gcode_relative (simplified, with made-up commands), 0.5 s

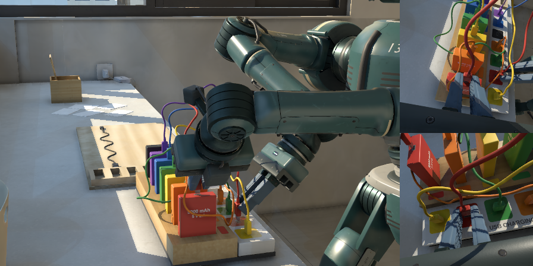R 476 62 66, 70 -13 -70, -20 -98 -1, 15. L 590 105 142, -14 -70 -70, -98 19 1, 12. Base. Camera 958 831 431, -44 -86 -25, -89 45 1

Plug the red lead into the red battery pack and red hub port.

T1 G91 G1 X1.1 Y0.4 Z-15.2 A0.0 B0.0 C0.0 S0.0
T2 G91 G1 X0.2 Y-1.3 Z-13.1 A0.0 B0.3 C-0.5 S0.0
